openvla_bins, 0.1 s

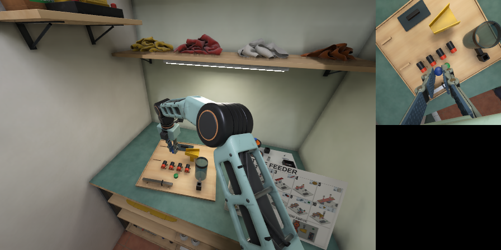R -83 137 776, 7 75 66, 87 28 -41, 19. Base. Camera 756, 0 -83 -56

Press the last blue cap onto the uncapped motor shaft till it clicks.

145 122 125 128 128 128 0 128 128 128
